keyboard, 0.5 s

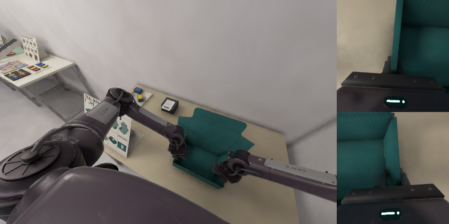R 301 713 165, 22 95 21, 89 -11 -44, 32. L 64 726 280, 11 96 24, 89 1 -45, 9. Base. Head 26 49. Camera 748, 0 75 66, 100 0 0

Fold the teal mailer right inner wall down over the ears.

R> d2 r3 w1 i1 j1 x10 L> a1 r2 s1 k2 x4
